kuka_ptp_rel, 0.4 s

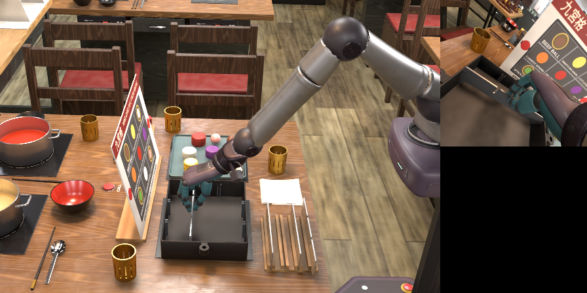R joints -16 57 -11 89 -3 -10 17, 684 86 76, 13 1 -99, 99 1 13, 0, tips 15 40 124, 24 54 125, 7 53 125, -10 43 56, -22 42 51. Torso joints 699. Base. Camera 647 1340 1060, -2 -84 -54, -100 1 3

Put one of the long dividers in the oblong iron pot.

PTP_REL {A1 0.08, A2 0.86, A3 0.01, A4 -0.22, A5 0.14, A6 -0.65, A7 -0.03}
